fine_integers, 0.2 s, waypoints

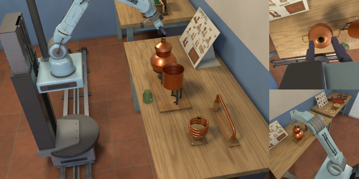R 705 -75 344, 51 -1 -86, -1 -100 0, 43. Base. Camera 324 -1659 1176, 9 78 -62, 99 -16 -6
70540,-7502,34415,30280,-183,8255,4257,0,0,0

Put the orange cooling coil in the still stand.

70571,-7528,34369,30269,-173,8265,4257,5,-1183,1
